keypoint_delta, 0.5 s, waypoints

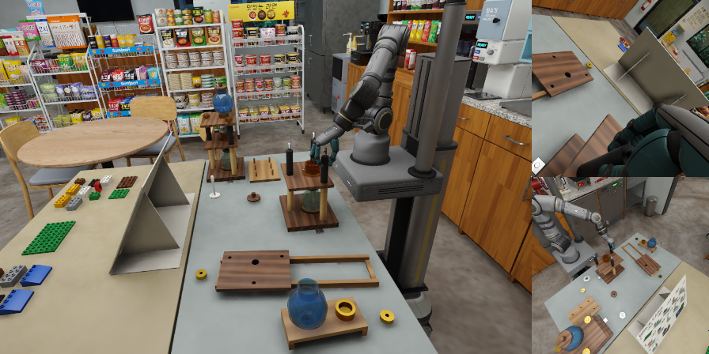R 154 394 836, 1 100 1, -100 1 -9, 14, tips 13 25 104, 18 51 105, 3 53 105. Base. Camera 615, -2 46 89, 100 5 0

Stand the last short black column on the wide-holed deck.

R500504500487500499513500501t501510497i500494498m500496498 B500500500
